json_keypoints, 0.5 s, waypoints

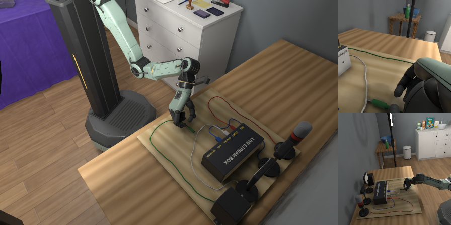R 668 -236 791, 46 -17 -87, -36 -93 0, 7, tips 22 38 128, 24 75 131, 8 52 90, -13 49 79. Camera 868 -797 1577, -30 57 -77, 88 47 1
{"arm": {"points": [613.4, -215.6, 895.5, 673.1, -223.9, 790.9, 663.5, -248.9, 790.9], "thumb": [22.0, 37.8, 128.5], "index": [23.5, 75.3, 130.9], "middle": [8.1, 52.3, 89.8], "ring": [-13.4, 48.7, 79.5]}}

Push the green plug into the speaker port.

{"arm": {"points": [624.6, -218.5, 871.6, 682.9, -229.9, 766.9, 675.4, -249.3, 766.9], "thumb": [22.0, 41.8, 128.5], "index": [24.5, 70.1, 130.9], "middle": [8.1, 52.3, 89.9], "ring": [-13.4, 48.7, 79.6]}}
